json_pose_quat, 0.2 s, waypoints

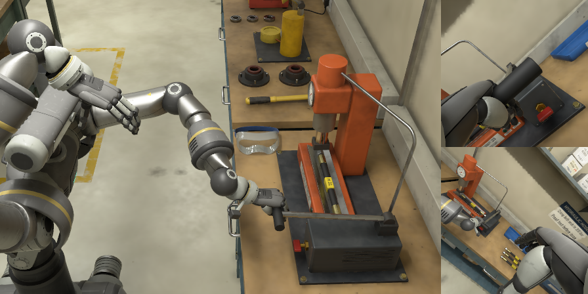R 377 -209 595, 0 0 -100, 100 0 0, 81, tips 13 -10 103, 18 89 104, 3 90 105, -11 90 102, -24 88 86. L 749 -42 138, 34 0 -94, -94 0 -34, 0, tips 13 -53 96, 19 -43 102, 4 -38 103, -10 -39 101, -23 -42 92. Camera 568 -963 1146, 2 78 -63, 100 -3 -1
{"right": {"position": [0.377, -0.209, 0.595], "rotation": [0.000, 0.708, 0.706, 0.000], "gripper": 0.081, "thumb": [0.013, -0.010, 0.103], "index": [0.018, 0.089, 0.104], "middle": [0.003, 0.090, 0.105], "ring": [-0.011, 0.090, 0.102], "little": [-0.024, 0.088, 0.086]}, "left": {"position": [0.749, -0.042, 0.138], "rotation": [0.120, -0.697, 0.696, -0.123], "gripper": 0.000, "thumb": [0.013, -0.053, 0.096], "index": [0.019, -0.043, 0.102], "middle": [0.004, -0.038, 0.103], "ring": [-0.010, -0.039, 0.101], "little": [-0.023, -0.042, 0.092]}}

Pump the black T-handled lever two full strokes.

{"right": {"position": [0.377, -0.210, 0.595]}, "left": {"position": [0.751, -0.042, 0.151], "rotation": [0.122, -0.696, 0.697, -0.120], "thumb": [0.013, -0.039, 0.102], "index": [0.018, -0.044, 0.103], "middle": [0.004, -0.043, 0.105], "ring": [-0.010, -0.044, 0.102], "little": [-0.024, -0.046, 0.092]}}
